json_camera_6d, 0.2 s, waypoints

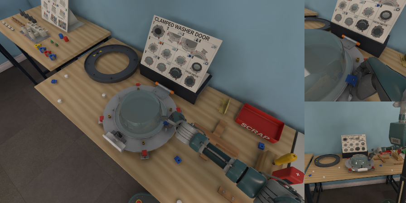R 86 113 810, -40 38 83, 37 -76 53, 16, tips 15 25 124, 15 69 125, 6 45 65, -10 42 58, -22 41 52. Base. Camera 1598, 0 -57 -82
{"arm": {"position": [0.086, 0.113, 0.810], "rotation": [-0.837, -0.523, -0.161, 0.374, -0.761, 0.530], "gripper": 0.016, "thumb": [0.015, 0.025, 0.124], "index": [0.015, 0.069, 0.125], "middle": [0.006, 0.045, 0.065], "ring": [-0.010, 0.042, 0.058], "little": [-0.022, 0.041, 0.052]}, "base": [0.000, 0.000, 0.000]}

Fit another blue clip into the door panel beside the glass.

{"arm": {"position": [0.096, 0.102, 0.793], "rotation": [-0.845, -0.510, -0.159, 0.365, -0.769, 0.525], "gripper": 0.020, "thumb": [0.015, 0.021, 0.125], "index": [0.015, 0.071, 0.125], "middle": [0.006, 0.044, 0.066], "ring": [-0.010, 0.042, 0.058], "little": [-0.021, 0.041, 0.053]}, "base": [0.000, 0.000, 0.000]}
